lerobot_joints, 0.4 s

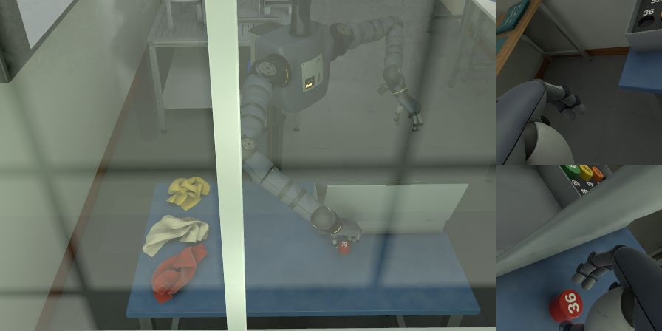R joints 62 58 -90 72 132 -50 -87, 527 -319 44, 2 9 -100, 27 96 9, 46, tips 15 18 124, 23 79 125, 6 79 125, -10 40 65, -21 39 59. L joints 65 82 -90 140 32 -62 74, 397 281 163, 0 0 -100, -100 1 0, 60, tips 15 -9 124, 24 -84 125, 7 -85 125, -10 -40 66, -21 -39 60. Torso joints 762. Base. Camera 1127 -1390 1272, -56 57 -60, 72 69 -2
{"right_j1.pos": 62.1, "right_j2.pos": 58.2, "right_j3.pos": -90.2, "right_j4.pos": 71.9, "right_j5.pos": 131.8, "right_j6.pos": -49.5, "right_j7.pos": -87.1, "right_grip.pos": 48, "right_thumb_x.pos": 15.1, "right_thumb_y.pos": 17.8, "right_thumb_z.pos": 124.2, "right_index_x.pos": 23.5, "right_index_y.pos": 78.5, "right_index_z.pos": 125.0, "right_middle_x.pos": 6.3, "right_middle_y.pos": 78.8, "right_middle_z.pos": 124.8, "right_ring_x.pos": -9.7, "right_ring_y.pos": 40.4, "right_ring_z.pos": 65.1, "right_little_x.pos": -20.9, "right_little_y.pos": 39.2, "right_little_z.pos": 58.8, "left_j1.pos": 64.8, "left_j2.pos": 82.2, "left_j3.pos": -90.2, "left_j4.pos": 140.3, "left_j5.pos": 31.5, "left_j6.pos": -61.8, "left_j7.pos": 73.7, "left_grip.pos": 63, "left_thumb_x.pos": 14.5, "left_thumb_y.pos": -9.1, "left_thumb_z.pos": 123.9, "left_index_x.pos": 24.0, "left_index_y.pos": -84.4, "left_index_z.pos": 125.4, "left_middle_x.pos": 6.6, "left_middle_y.pos": -84.5, "left_middle_z.pos": 124.7, "left_ring_x.pos": -9.9, "left_ring_y.pos": -40.5, "left_ring_z.pos": 66.0, "left_little_x.pos": -21.4, "left_little_y.pos": -39.3, "left_little_z.pos": 59.7, "t1.pos": 762.4, "forward.pos": 0.0, "left.pos": 0.0, "turn_left.pos": 0.0}

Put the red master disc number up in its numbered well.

{"right_j1.pos": 60.1, "right_j2.pos": 56.5, "right_j3.pos": -89.8, "right_j4.pos": 69.9, "right_j5.pos": 131.7, "right_j6.pos": -48.6, "right_j7.pos": -88.3, "right_grip.pos": 53, "right_thumb_x.pos": 15.1, "right_thumb_y.pos": 13.8, "right_thumb_z.pos": 124.2, "right_index_x.pos": 23.5, "right_index_y.pos": 79.5, "right_index_z.pos": 125.0, "right_middle_x.pos": 6.3, "right_middle_y.pos": 79.8, "right_middle_z.pos": 124.8, "right_ring_x.pos": -9.8, "right_ring_y.pos": 40.4, "right_ring_z.pos": 66.1, "right_little_x.pos": -20.9, "right_little_y.pos": 39.2, "right_little_z.pos": 59.8, "left_j1.pos": 64.8, "left_j2.pos": 82.2, "left_j3.pos": -90.2, "left_j4.pos": 140.4, "left_j5.pos": 31.5, "left_j6.pos": -61.8, "left_j7.pos": 73.7, "left_grip.pos": 63, "left_thumb_x.pos": 14.6, "left_thumb_y.pos": -9.1, "left_thumb_z.pos": 123.9, "left_index_x.pos": 24.0, "left_index_y.pos": -84.6, "left_index_z.pos": 125.4, "left_middle_x.pos": 6.5, "left_middle_y.pos": -84.7, "left_middle_z.pos": 124.8, "left_ring_x.pos": -9.9, "left_ring_y.pos": -40.5, "left_ring_z.pos": 66.1, "left_little_x.pos": -21.2, "left_little_y.pos": -39.4, "left_little_z.pos": 59.7, "t1.pos": 762.4, "forward.pos": 0.0, "left.pos": 0.0, "turn_left.pos": 0.0}
